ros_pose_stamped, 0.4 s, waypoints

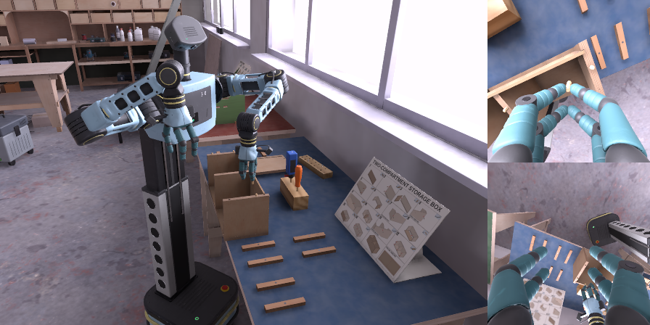R 374 -368 1322, 6 3 -100, -94 34 -4, 60, tips 19 -38 131, 19 38 131, -19 38 131, -19 -39 131. L 390 -34 1093, 0 -1 -100, 36 -93 1, 4, tips 19 9 131, 19 -11 131, -19 -7 131, -19 5 131. Base. Camera 1045 -1066 1735, -49 76 -43, 84 55 -1
right_pose: {position: {x: 0.3736, y: -0.3678, z: 1.3221}, orientation: {x: -0.574, y: 0.818, z: -0.005, w: 0.030}}
right_gripper: {position: 0.0596}
right_thumb: {thumb_x: 0.0187, thumb_y: -0.0381, thumb_z: 0.1310}
right_index: {index_x: 0.0186, index_y: 0.0377, index_z: 0.1313}
right_middle: {middle_x: -0.0186, middle_y: 0.0381, middle_z: 0.1309}
right_ring: {ring_x: -0.0186, ring_y: -0.0386, ring_z: 0.1308}
left_pose: {position: {x: 0.3901, y: -0.0339, z: 1.0935}, orientation: {x: 0.983, y: 0.185, z: -0.001, w: 0.003}}
left_gripper: {position: 0.0037}
left_thumb: {thumb_x: 0.0186, thumb_y: 0.0090, thumb_z: 0.1311}
left_index: {index_x: 0.0186, index_y: -0.0108, index_z: 0.1310}
left_middle: {middle_x: -0.0186, middle_y: -0.0073, middle_z: 0.1307}
left_ring: {ring_x: -0.0186, ring_y: 0.0051, ring_z: 0.1306}
base: {forward: 0.0000, left: 0.0000, turn_left: 0.000}

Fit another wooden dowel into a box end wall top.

right_pose: {position: {x: 0.3720, y: -0.3722, z: 1.3213}, orientation: {x: -0.574, y: 0.819, z: -0.004, w: 0.031}}
right_gripper: {position: 0.0594}
right_thumb: {thumb_x: 0.0186, thumb_y: -0.0380, thumb_z: 0.1310}
right_index: {index_x: 0.0186, index_y: 0.0383, index_z: 0.1305}
right_middle: {middle_x: -0.0186, middle_y: 0.0382, middle_z: 0.1307}
right_ring: {ring_x: -0.0186, ring_y: -0.0388, ring_z: 0.1309}
left_pose: {position: {x: 0.3887, y: -0.0376, z: 1.0938}, orientation: {x: 0.983, y: 0.185, z: 0.000, w: 0.002}}
left_gripper: {position: 0.0000}
left_thumb: {thumb_x: 0.0185, thumb_y: 0.0056, thumb_z: 0.1299}
left_index: {index_x: 0.0186, index_y: -0.0033, index_z: 0.1281}
left_middle: {middle_x: -0.0186, middle_y: -0.0020, middle_z: 0.1285}
left_ring: {ring_x: -0.0186, ring_y: -0.0009, ring_z: 0.1278}
base: {forward: -0.0135, left: -0.0677, turn_left: 0.106}
